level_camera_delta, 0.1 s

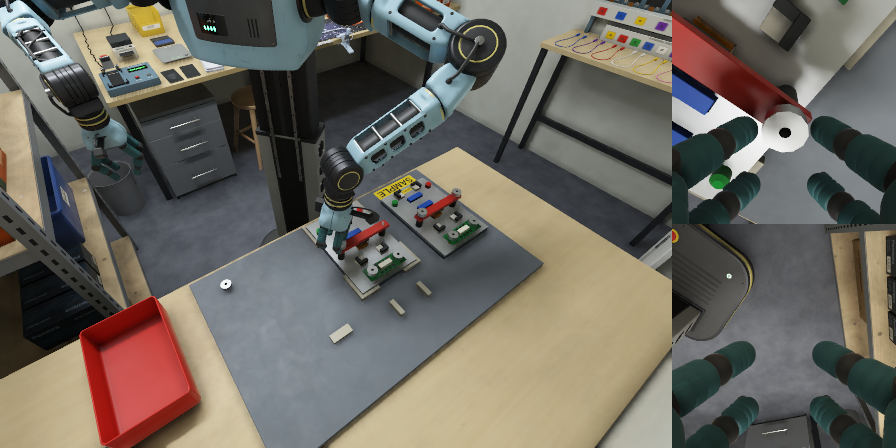R -525 524 656, -3 100 9, -93 0 -37, 31, tips 19 -23 131, 19 24 131, -19 24 131, -19 -23 131. L -10 627 506, -8 100 3, -31 0 -95, 29, tips 19 22 131, 19 -22 131, -19 -22 131, -19 22 131. Base. Camera 716, -1 75 66, 100 1 0

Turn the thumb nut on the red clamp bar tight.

R500500500500500500501t500499500i500500500m500500500r500501500 L499500489500430500499t500500500i500499499m500500500r500500500 B500500500
